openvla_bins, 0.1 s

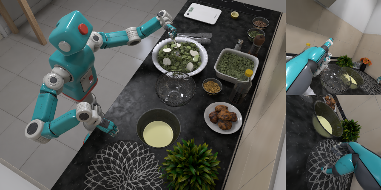R -139 151 1003, 4 57 82, 97 17 -17, 41, tips 10 6 82, 14 56 82, 3 56 82, -8 56 81, -18 58 72. L 115 -259 1083, -40 84 -36, -85 -19 49, 0, tips 43 -63 52, 15 -31 37, 3 -30 36, -8 -28 32, -19 -29 31. Camera 1936, -4 -58 -82

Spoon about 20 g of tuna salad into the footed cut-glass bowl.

128 128 128 128 128 128 166 128 128 128 128 128 128 128 128 128 128 128 128 128 128 128 123 135 132 136 135 122 0 128 128 128 128 128 128 128 128 128 128 128 128 128 128 128
